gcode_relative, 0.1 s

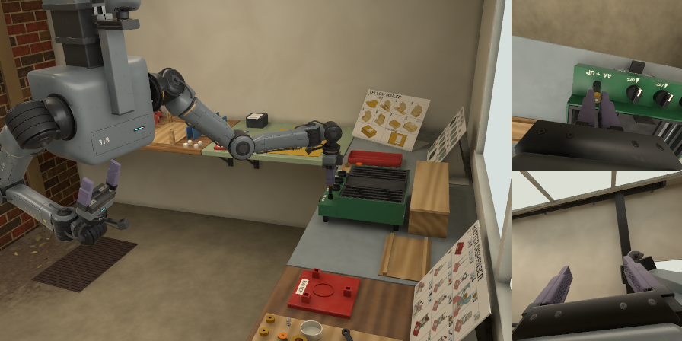R 233 -201 487, 45 2 89, -19 98 7, 94. L 434 700 162, 0 0 -100, -24 97 0, 12. Base. Camera 1200 -881 932, -54 75 -38, 82 57 -5

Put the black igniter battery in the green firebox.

T2 G91 G1 X0.1 Y0.0 Z-1.9 A0.0 B0.0 C0.0 S7.6
